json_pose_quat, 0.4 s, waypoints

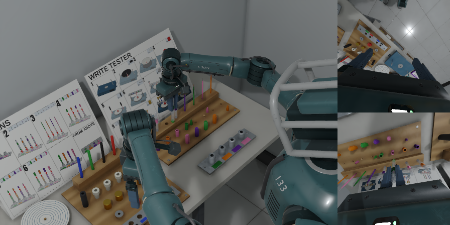R 530 -420 996, 1 -1 -100, 50 87 0, 10. L 452 110 1203, 0 0 -100, 0 100 0, 110. Base. Camera 144 819 2134, 23 -71 -67, -96 -27 -4
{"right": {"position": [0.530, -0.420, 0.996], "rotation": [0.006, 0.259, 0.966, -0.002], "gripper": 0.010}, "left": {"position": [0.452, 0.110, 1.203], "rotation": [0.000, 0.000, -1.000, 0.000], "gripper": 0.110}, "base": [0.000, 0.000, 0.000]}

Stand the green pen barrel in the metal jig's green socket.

{"right": {"position": [0.394, -0.338, 1.005], "rotation": [0.002, 0.258, 0.966, 0.001], "gripper": 0.008}, "left": {"position": [0.453, 0.110, 1.203]}}
